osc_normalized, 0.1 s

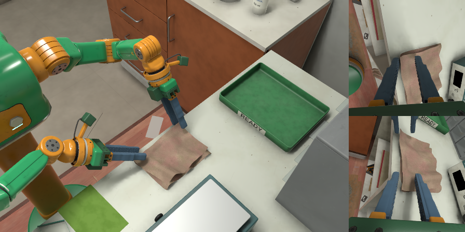R 315 234 29, 35 78 -52, 89 -11 45, 30. L 315 381 31, 50 1 -86, 86 0 50, 30. Camera 698 3 802, -43 40 -81, 68 73 1

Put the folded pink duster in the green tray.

[-0.001, -0.037, 0.050, 0.003, 0.056, -0.001, 0.24, -0.002, -0.004, 0.047, 0.004, 0.099, 0.000, 0.24]
